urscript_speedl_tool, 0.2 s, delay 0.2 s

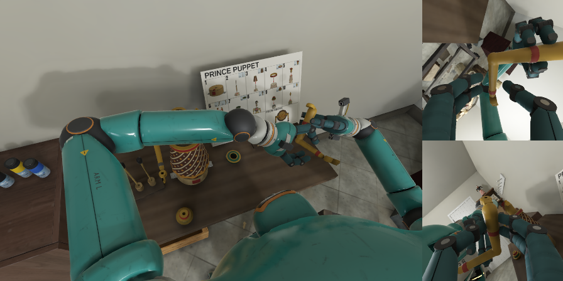R 290 429 368, -93 -34 -15, -33 60 72, 16, tips 0 -17 145, 12 15 146, -12 16 146. L 274 453 290, 87 49 7, 40 -79 47, 31, tips 0 25 145, 12 -23 146, -12 -24 146. Base. Camera 709, 2 82 57, 100 -3 0

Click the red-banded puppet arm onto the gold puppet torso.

speedl(in_tool([0.000, 0.000, 0.000, 0.00, 0.00, 0.00]), a=5) # right
rq_move(253) # right
set_thumb([0.000, 0.000, 0.000]) # right
set_index([0.000, 0.000, 0.000]) # right
set_middle([0.000, 0.000, 0.000]) # right
speedl(in_tool([-0.002, -0.001, -0.072, 0.00, 0.00, 0.00]), a=5) # left
rq_move(191) # left
set_thumb([0.000, 0.000, 0.000]) # left
set_index([0.000, 0.000, 0.000]) # left
set_middle([0.000, 0.000, 0.000]) # left
set_base([0.000, 0.000, 0.00])
